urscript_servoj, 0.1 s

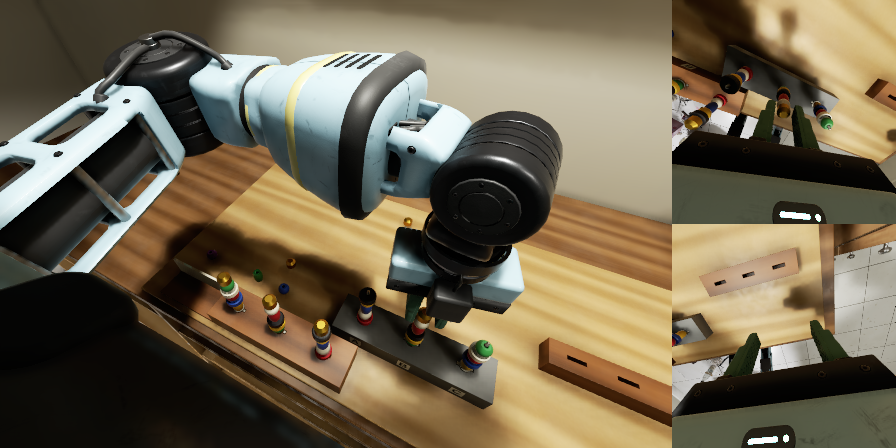R joints 125 72 -81 128 100 -100 58, 389 -318 962, -1 0 -100, -1 -100 0, 70. L joints 126 16 -88 113 97 -91 109, 390 8 934, 1 0 -100, 20 -98 0, 24. Torso joints 366. Base. Camera 199 35 1267, 61 30 -74, 45 -90 0
servoj([2.1845, 1.2495, -1.4202, 2.2386, 1.7485, -1.7372, 1.0197]) # right
rq_move(92) # right
servoj([2.2076, 0.2838, -1.5439, 1.9754, 1.6876, -1.5813, 1.8987]) # left
rq_move(198) # left
set_torso([0.366])
set_base([0.000, 0.000, 0.0000])

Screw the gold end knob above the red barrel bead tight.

servoj([2.1832, 1.2500, -1.4213, 2.2385, 1.7471, -1.7359, 1.0189]) # right
servoj([2.2288, 0.2809, -1.5670, 1.9726, 1.7010, -1.5612, 2.4109]) # left
set_base([0.000, 0.000, 0.0005])
